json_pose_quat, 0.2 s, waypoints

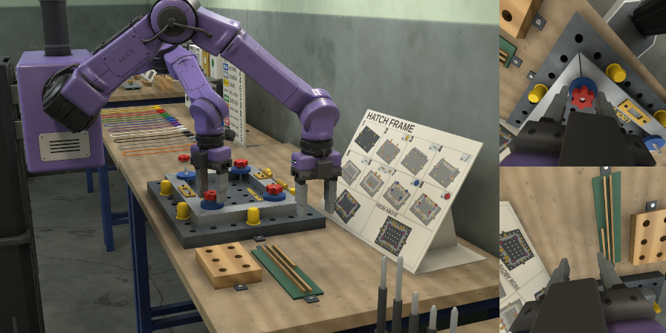R 541 -430 941, 0 0 -100, -100 -3 0, 54. L 378 -174 911, 0 0 -100, -53 85 0, 54. Base. Camera 50 -1551 1384, 28 92 -27, 95 -30 -1
{"right": {"position": [0.541, -0.430, 0.941], "rotation": [0.001, -0.718, 0.696, 0.000], "gripper": 0.054}, "left": {"position": [0.378, -0.174, 0.911], "rotation": [0.001, -0.275, 0.962, -0.001], "gripper": 0.054}, "base": [0.000, 0.000, 0.000]}

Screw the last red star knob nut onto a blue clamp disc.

{"right": {"position": [0.541, -0.429, 0.942], "rotation": [0.003, -0.720, 0.693, -0.002]}, "left": {"position": [0.377, -0.174, 0.922], "rotation": [0.001, -0.276, 0.961, -0.001]}, "base": [-0.001, 0.000, 0.000]}
